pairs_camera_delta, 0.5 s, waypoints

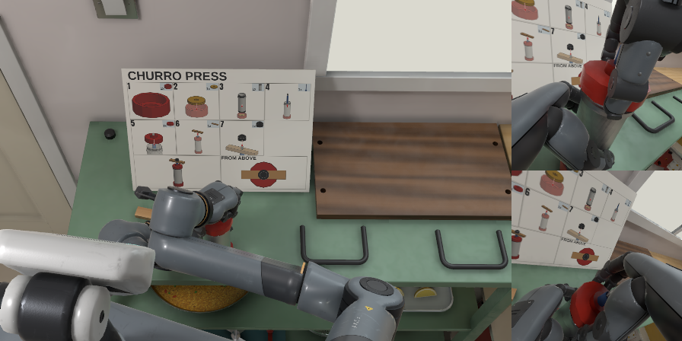R -82 94 1200, -1 54 84, 63 -65 43, 62, tips 17 8 124, 27 86 125, 6 86 125, -14 43 56. L -76 147 1277, 76 51 41, -26 81 -53, 46, tips 17 -15 123, 26 -76 124, 6 -80 125, -14 -43 56. Base. Camera 1223, 0 -55 -84

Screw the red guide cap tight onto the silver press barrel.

R: position x=+2 y=+0 z=+2 rotation rx=-0.4 ry=-7.6 rz=-13.0 grip=+6 thumb thumb_x=+0 thumb_y=-3 thumb_z=+0 index index_x=+0 index_y=+4 index_z=+0 middle middle_x=+0 middle_y=+3 middle_z=+0 ring ring_x=+0 ring_y=+0 ring_z=+0 | L: position x=-1 y=+0 z=+0 rotation rx=-0.1 ry=-0.1 rz=-0.1 grip=-15 thumb thumb_x=+1 thumb_y=-21 thumb_z=-4 index index_x=+1 index_y=+10 index_z=-2 middle middle_x=-2 middle_y=+14 middle_z=-3 ring ring_x=+0 ring_y=+1 ring_z=+1 | base forward=+0 left=+0 turn_left=+0.0
